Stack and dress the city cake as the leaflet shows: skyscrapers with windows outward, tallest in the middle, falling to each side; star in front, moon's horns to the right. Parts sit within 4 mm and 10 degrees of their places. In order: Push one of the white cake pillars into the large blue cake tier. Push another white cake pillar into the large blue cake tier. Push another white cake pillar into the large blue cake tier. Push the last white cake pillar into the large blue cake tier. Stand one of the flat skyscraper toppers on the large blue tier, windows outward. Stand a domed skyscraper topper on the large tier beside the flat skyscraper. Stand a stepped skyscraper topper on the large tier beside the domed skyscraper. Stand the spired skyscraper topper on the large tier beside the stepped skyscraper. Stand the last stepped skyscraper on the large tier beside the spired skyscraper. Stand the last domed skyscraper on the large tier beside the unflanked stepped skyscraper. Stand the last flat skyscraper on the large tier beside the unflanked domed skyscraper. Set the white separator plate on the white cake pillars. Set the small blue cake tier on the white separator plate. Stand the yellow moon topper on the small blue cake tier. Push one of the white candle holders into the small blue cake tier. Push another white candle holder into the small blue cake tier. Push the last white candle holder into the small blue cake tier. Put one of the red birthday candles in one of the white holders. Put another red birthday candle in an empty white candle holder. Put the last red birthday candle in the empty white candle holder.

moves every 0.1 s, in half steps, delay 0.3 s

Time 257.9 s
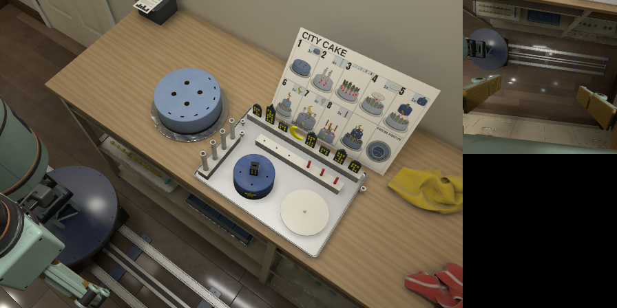C561 R419669288500600500580500441176e356505349

hold
B500496500
B500485500
B500471501
B500458501
B500449501
B500444501
B500443502
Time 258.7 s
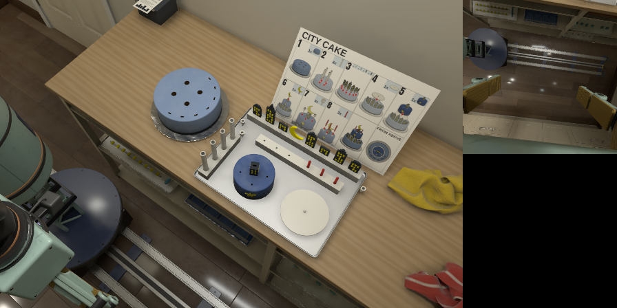C561 R428669282501600500580499441176e365504343

B500448501
B500457501
B500469501
B500483501
hold
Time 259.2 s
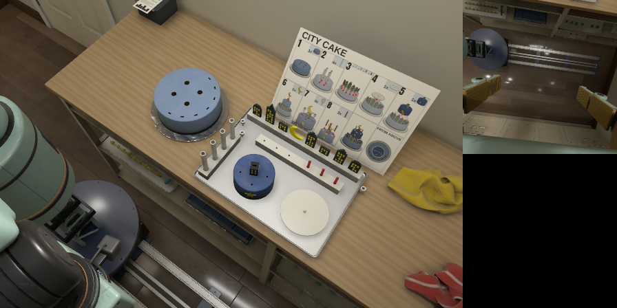C561 R449669267500600500581500441176e384505329

hold
hold
hold
hold
hold
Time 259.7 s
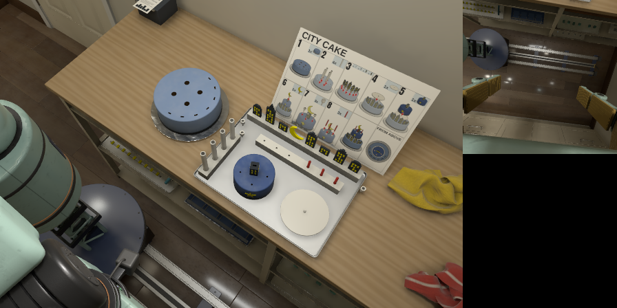C561 R454669264500600500581500441176e391505324

R505494518
R513490539
R519494569
R527504589
R534516611
R537522626
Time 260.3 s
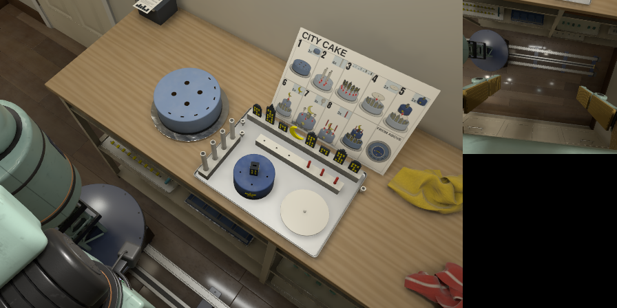C561 R455668268500600500581500441176e391504326

R537526630
R537528630
R539530628
R539532628506500498460
R537532630506500498460
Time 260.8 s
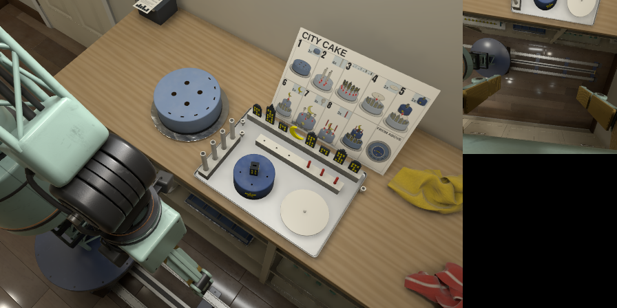C561 R464672296499600498581499441176e395501340

R537534628506500498460
R537536628506500498460
R537538628506500498460
R537538628506500498460
R539540628506500498460
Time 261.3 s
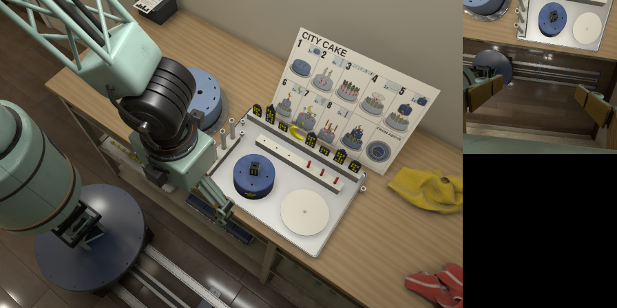C561 R474680330499600498580499441162e405503355

R539542626506500498460
R537542626506500496460
R537544626506500496460
R537546624506500498460
R535548617506500498473
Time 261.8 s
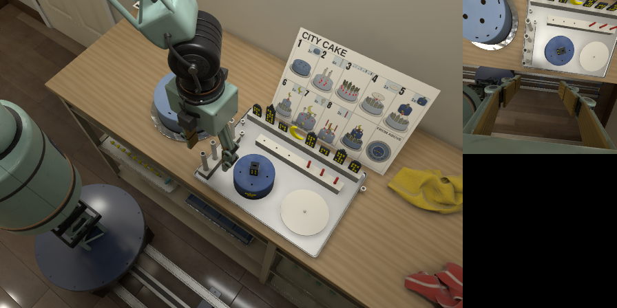C561 R485692367499600497580499440083e421510374

R532546607
R525540585
R520536561
R511528534
R507518518
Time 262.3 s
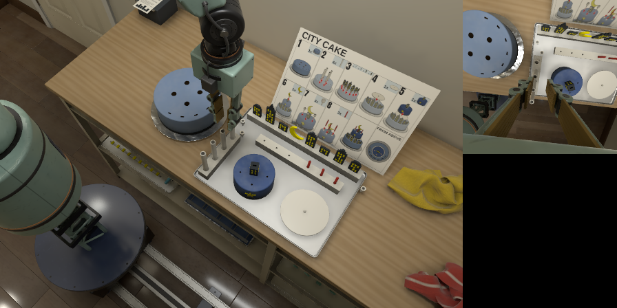C561 R493702395499600497580499440034e432518389

R504510506
hold
hold
hold
R500520498
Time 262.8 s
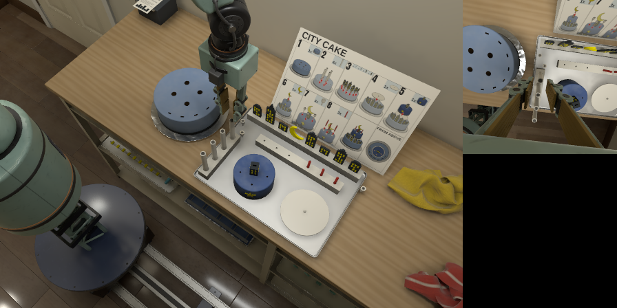C561 R496709404500600499580500440034e437522395

R502542498
R502558500
R500556500
R500542500
R500526500
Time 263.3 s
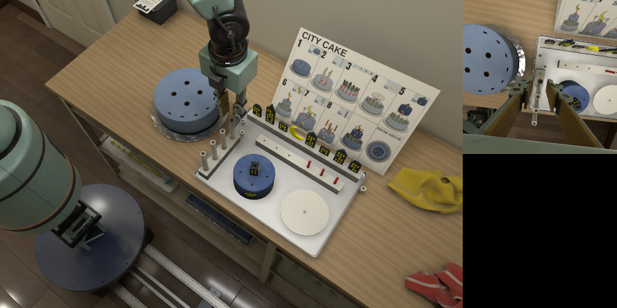C561 R496713404500600500580500440034e440525395

R500510500
hold
hold
R498500500500500500479
hold
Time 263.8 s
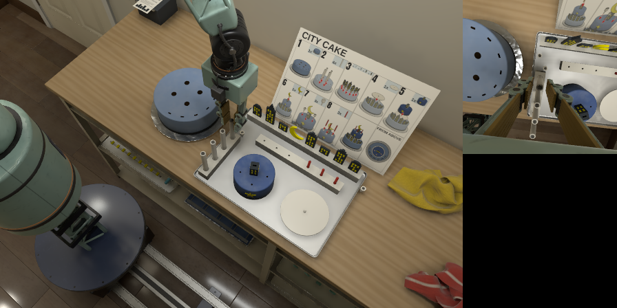C561 R496723404500600500580500440034e447531396

R500500500
hold
hold
hold
hold
hold
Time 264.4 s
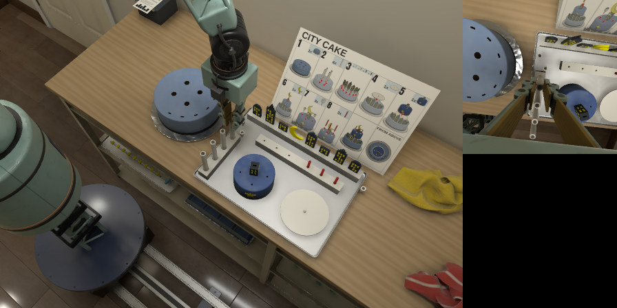C561 R496723404500600500580500440015e447531396

R500480500
R500454500
R498422502
R492406510
R473400533
R452404558
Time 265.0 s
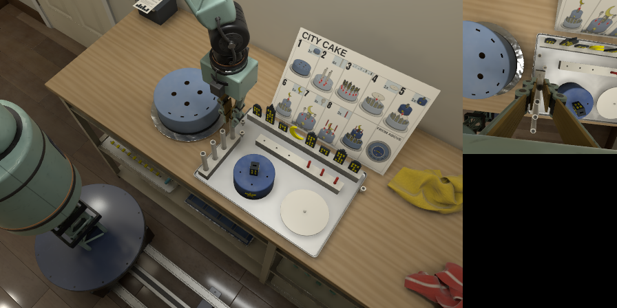C561 R496716404500600500580500440015e444528395

R431426581
R418452595
R412478603
R412492605
R414506599
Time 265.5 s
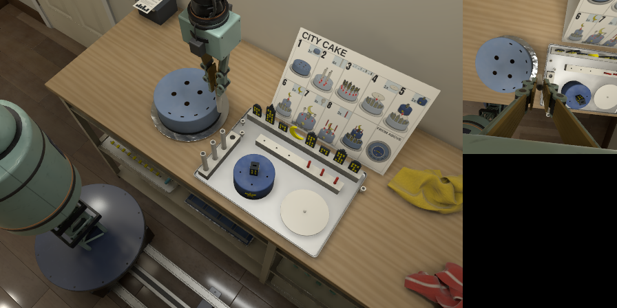C561 R482692420502600499580498440015e418510401

R420518591
R439530572
R456532550
R475528527
R489520514
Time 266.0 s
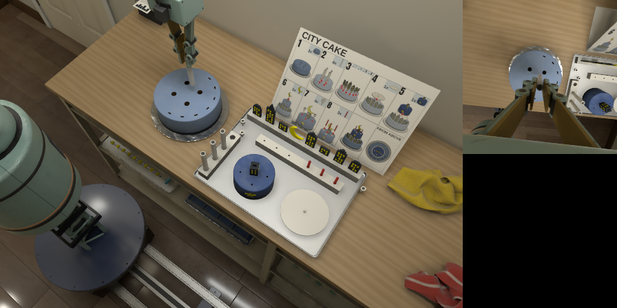C561 R463693443502600498580497440015e408507414

R496512504
hold
hold
hold
hold
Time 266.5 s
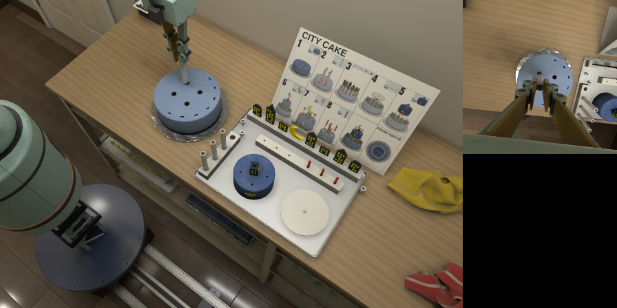C561 R458699448500600499580499440015e410510420

hold
R500500502
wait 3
R500502502
R502506504
R504510504
R504510504
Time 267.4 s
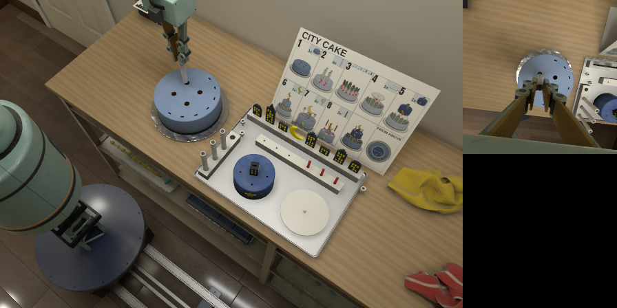C561 R458699448500600500580500440015e410510420

R502508504
R500506502
R500508500
R500510500
R500510500
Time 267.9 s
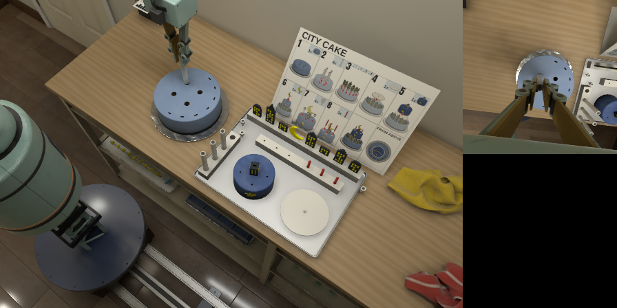C561 R459701449500600500580500440015e412512421

R500506500
hold
hold
R500518500
R500538500
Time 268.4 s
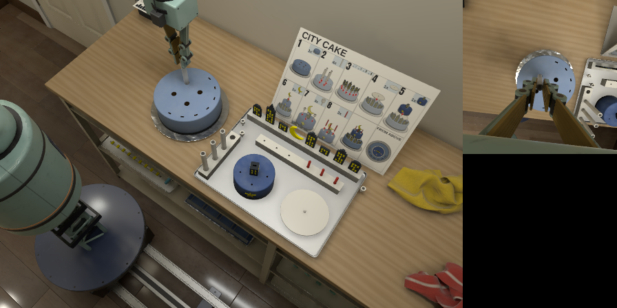C561 R459703449500600500580500440015e414513422

R500554500
R498556500
R500556500
R500550500
R500534498
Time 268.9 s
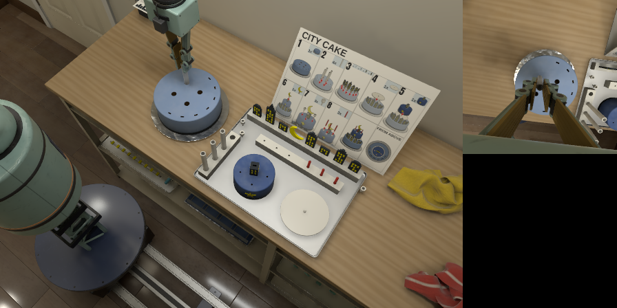C561 R459710449500600500580500440015e419517425

R500520500
R500510500
hold
R500500500
hold
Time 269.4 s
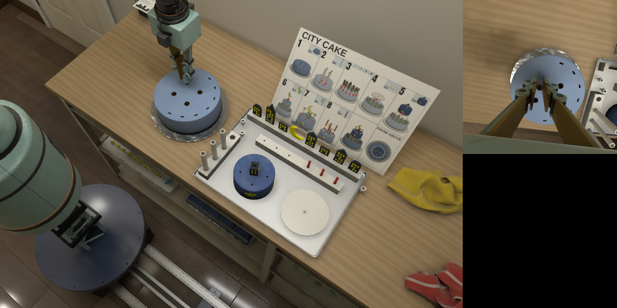C561 R459721449500600500580500440015e427525430

R500500500500500500512
hold
hold
hold
hold
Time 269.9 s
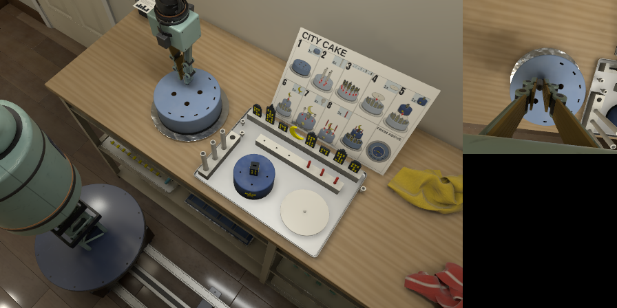C561 R459722449500600500580500440017e427525430

hold
hold
hold
R500480500
R502458498
R506444490500502500500
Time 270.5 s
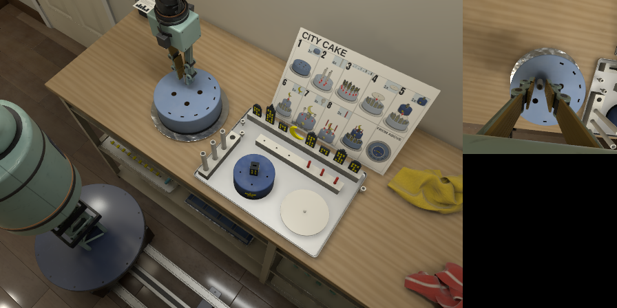C561 R459722449500600500580500440028e427525430

R515448475500504500500
R532456443500510500500
R548464410500516502506
R560476392500520502500
R564488386498522500500
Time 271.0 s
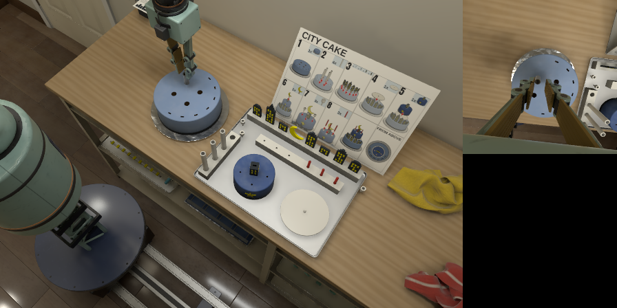C561 R460712447501600500579500439028e421518424

R564494384496522500500
R565500384496522500500
R560510390496520498500
R556516400496518498500
R543522422494514498500
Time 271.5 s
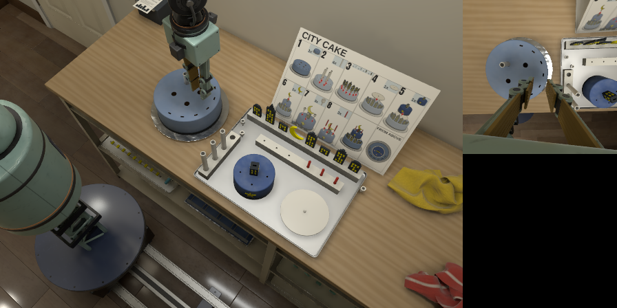C561 R477705417499600502566502425034e428516399

R532526443494510498500
R517524469494506498500
R509520486
R502510496
hold
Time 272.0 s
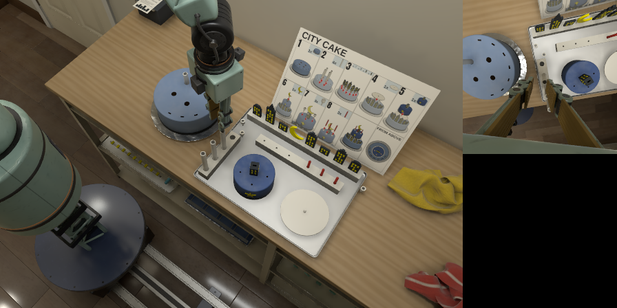C561 R488710397499600502556502417034e435520389

hold
hold
R500518502
R498534500
R500546500
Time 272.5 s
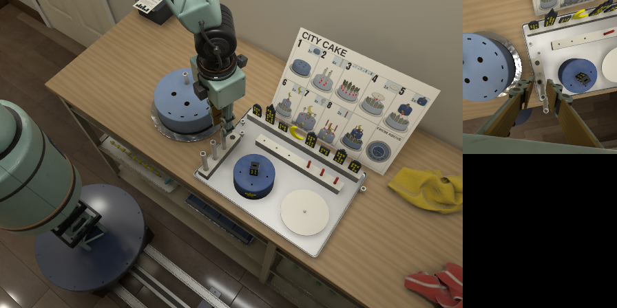C561 R489712395500600500555500416034e437522389

R500542500
R500532500
R500520500
hold
R500502500
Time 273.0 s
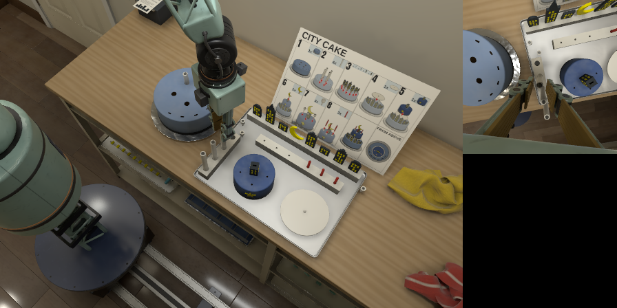C561 R489720395499600500555500417034e444527390

hold
R500500500500500498480
hold
hold
hold
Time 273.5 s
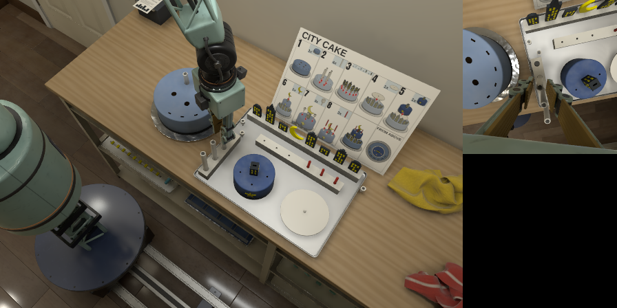C561 R489723395500600500555500417034e446529390

hold
hold
R500480500
R500454500
R496422502
R492404510
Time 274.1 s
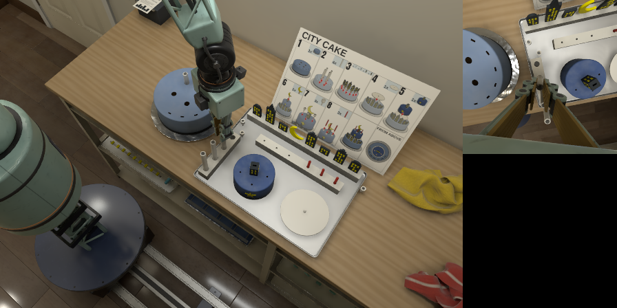C561 R489723395501600500555500417015e445529390

R471398533
R446406556
R425430579
R410454591
R406476598502500504500
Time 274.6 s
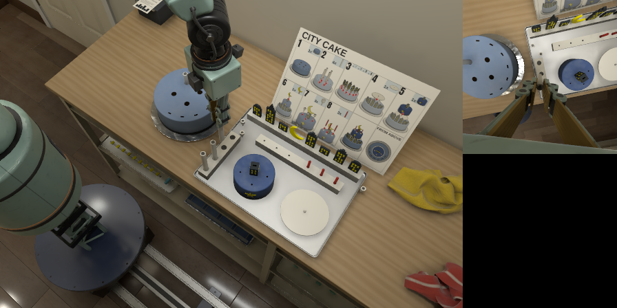C561 R486703398501600500555499416015e429515390

R404492598
R408508594
R415520587
R431528569
R450532548
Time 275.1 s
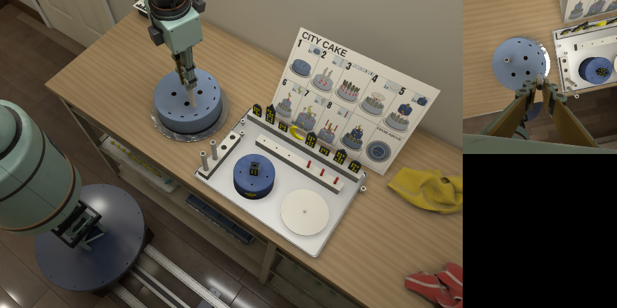C561 R464691421502600499555498416015e407504402

R473528527
R488522512
hold
hold
R498500500
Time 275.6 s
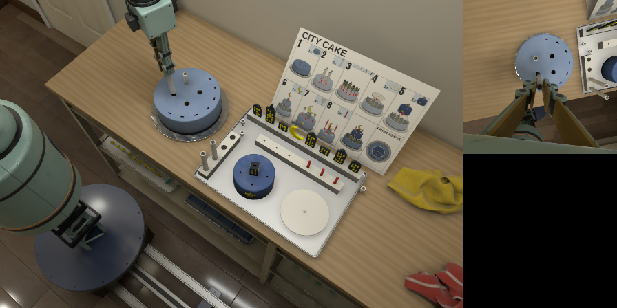C561 R448698437502600499555498416015e404506414

hold
hold
hold
R502502500
R504506502
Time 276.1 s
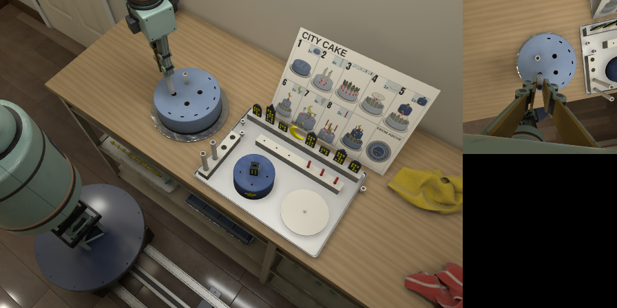C561 R448699437500600500555500416015e406507415

R504510502
R504510502
R502508500
R500506500
R500508500
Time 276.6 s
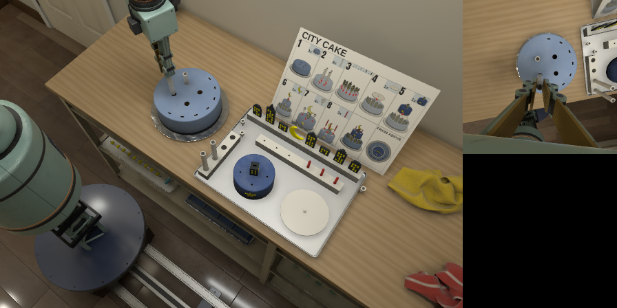C561 R449701438500600500555500416015e408507415

R500510500
R500510500
hold
hold
R500502500
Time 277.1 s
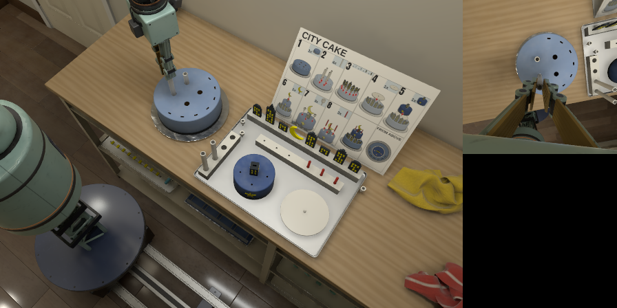C561 R449703437500600500555500416015e410509416

R500518500
R500536500
R500550500
R500556500
R500556500
R500548500
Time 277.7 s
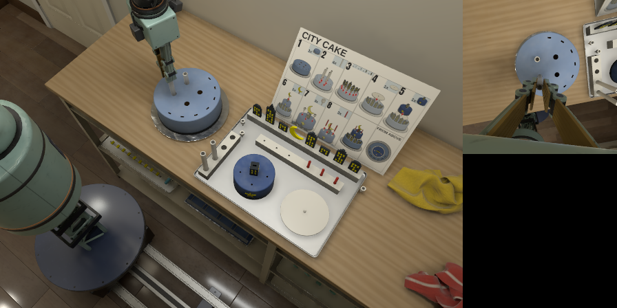C561 R449707438500600500555500416015e414512418

R498534500
R498520500
R500508500
R500502500
hold
